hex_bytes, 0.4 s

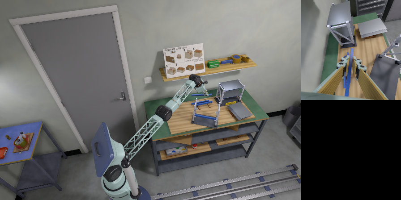R 515 1431 1582, 50 83 24, 2 27 -96, 11. Base. Camera 1678, -5 68 73, 100 8 0

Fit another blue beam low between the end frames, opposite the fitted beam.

8218828277B680B838FF6800800800
